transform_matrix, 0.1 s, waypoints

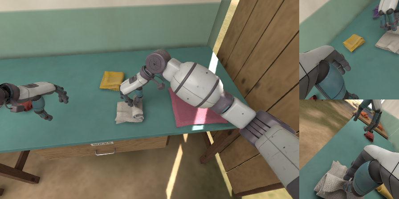R 623 32 881, 0 2 -100, 1 100 2, 1, tips 21 43 154, 30 64 155, 5 65 154. L 576 346 945, 0 0 -100, -92 39 0, 71, tips 21 -13 153, 30 -104 155, 6 -104 155. Base. Head -6 52. Camera 183 -7 1451, 62 -6 -78, -10 -99 0
right matrix: -1.000 0.010 0.001 0.623 0.010 1.000 0.019 0.032 -0.001 0.019 -1.000 0.881; gripper: 0.001; thumb: 0.021 0.043 0.154; index: 0.030 0.064 0.155; middle: 0.005 0.065 0.154
left matrix: -0.387 -0.922 -0.003 0.576 -0.922 0.387 -0.001 0.346 0.002 0.003 -1.000 0.945; gripper: 0.071; thumb: 0.021 -0.013 0.153; index: 0.030 -0.104 0.155; middle: 0.006 -0.104 0.155
base: 0.000 0.000 0.000
head: -0.101 0.901

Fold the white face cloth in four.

right matrix: -1.000 0.024 0.004 0.622 0.024 1.000 0.013 0.046 -0.003 0.013 -1.000 0.869; gripper: 0.000; thumb: 0.024 0.066 0.146; index: 0.029 0.050 0.149; middle: 0.007 0.059 0.152
left matrix: -0.378 -0.926 -0.004 0.577 -0.926 0.378 -0.002 0.346 0.004 0.003 -1.000 0.944; thumb: 0.022 -0.013 0.153; index: 0.030 -0.103 0.155
head: -0.086 0.888
